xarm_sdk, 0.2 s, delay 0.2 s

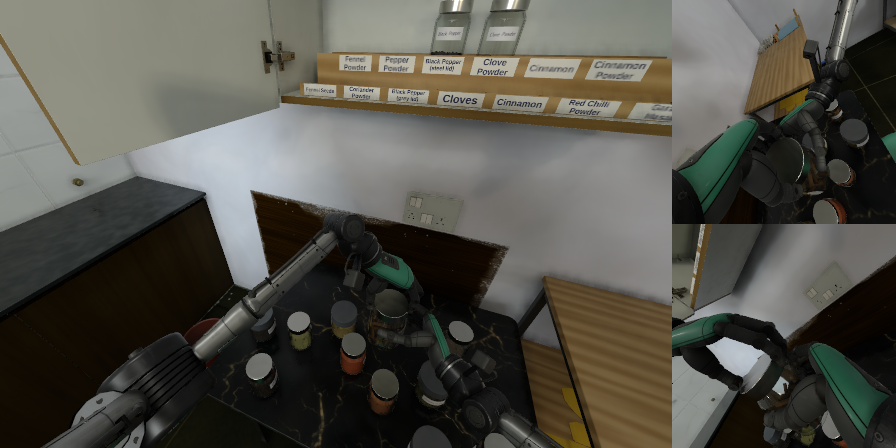R 435 -121 1028, 43 90 -8, 90 -43 1, 74, tips 15 2 125, 21 91 125, 4 91 125, -12 90 122, -28 89 109. L 434 -117 1068, 0 0 -100, 4 100 0, 65, tips 15 -7 125, 21 -88 125, 4 -88 126, -12 -81 121, -27 -84 110. Base. Head 0 35. Camera 88 -1 1530, 81 0 -58, 0 -100 0
right.set_servo_cartesian([435.2, -121.1, 1027.5, 169.5, -85.6, 75.3])
right.set_gripper_position(656)
right.move_thumb(14.8, 2.1, 124.7)
right.move_index(21.3, 91.2, 125.5)
right.move_middle(3.8, 91.1, 125.2)
right.move_ring(-12.0, 90.2, 121.8)
right.move_little(-27.6, 88.7, 108.7)
left.set_servo_cartesian([434.0, -117.5, 1067.7, -179.9, -0.2, 177.5])
left.set_gripper_position(579)
left.move_thumb(15.4, -7.2, 124.7)
left.move_index(20.7, -87.6, 125.4)
left.move_middle(3.8, -87.6, 125.6)
left.move_ring(-12.5, -80.6, 121.4)
left.move_little(-27.4, -83.6, 109.6)
base.move(0.0, 0.0, 0.0)
head.move(-0.1, 35.5)

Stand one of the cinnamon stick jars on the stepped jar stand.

right.set_servo_cartesian([435.6, -121.6, 1027.6, 170.7, -85.6, 74.1])
right.set_gripper_position(527)
right.move_thumb(16.8, 48.3, 116.8)
right.move_index(20.1, 63.9, 123.4)
right.move_middle(3.9, 78.3, 123.5)
right.move_ring(-11.5, 82.2, 121.8)
right.move_little(-27.6, 89.2, 108.7)
left.set_servo_cartesian([433.3, -116.9, 1068.8, -180.0, -0.3, 177.4])
left.set_gripper_position(450)
left.move_thumb(17.1, -52.2, 113.7)
left.move_index(20.4, -59.2, 121.4)
left.move_middle(4.5, -69.2, 122.5)
left.move_ring(-12.5, -77.8, 120.8)
base.move(-0.6, 8.7, 12.7)
